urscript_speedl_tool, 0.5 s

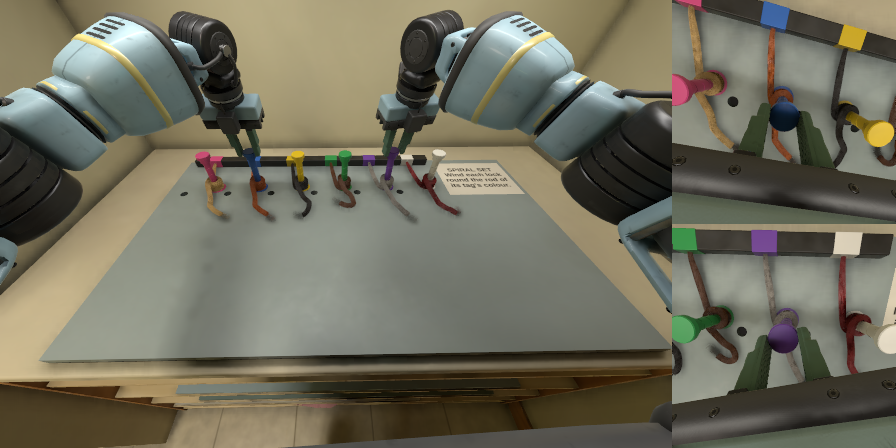R 138 266 491, -6 98 21, 96 0 27, 30. L -208 268 489, -1 98 22, 100 1 2, 30. Base. Head -3 47. Camera 1199, 0 73 68, 100 0 0

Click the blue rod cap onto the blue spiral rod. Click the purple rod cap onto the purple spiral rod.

speedl(in_tool([0.003, -0.003, -0.003, 0.00, 0.00, 0.00]), a=5) # right
rq_move(254) # right
speedl(in_tool([-0.001, 0.003, -0.003, -0.01, 0.00, 0.00]), a=5) # left
rq_move(254) # left
set_base([0.000, 0.000, 0.000])
set_head([0.00, 0.00])
